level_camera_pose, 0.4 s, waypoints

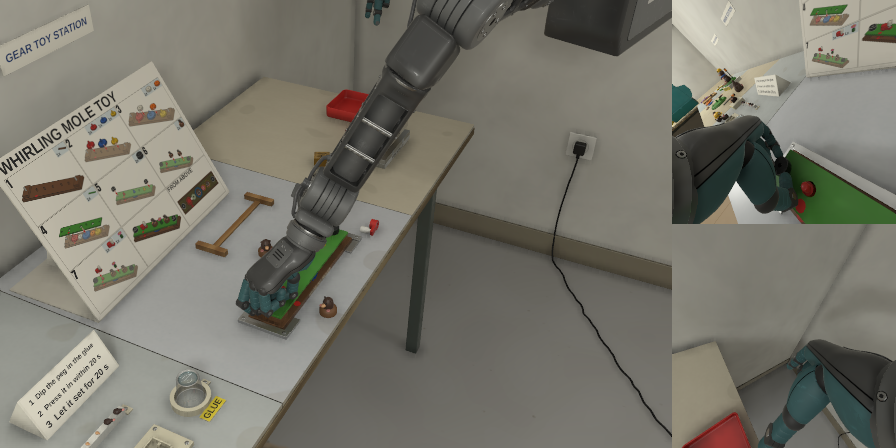R 96 662 1745, -20 95 -25, -13 22 97, 72, tips 15 -12 123, 16 105 124, 6 44 75, -10 40 66. L -99 840 898, -1 100 0, 81 1 58, 13, tips 17 -27 106, 18 -67 107, 6 -43 74, -10 -40 66. Base. Camera 862, 1 59 80, 100 -1 0
R524666686480595475487522597072t500500500i500500500m500500500r500500500 L475710475499600500581501558013t500500500i500500500m500500500r500500500 B500500500

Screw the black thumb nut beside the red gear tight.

L475710474499600501596501529000t502480492i503519491m500500494r500500494
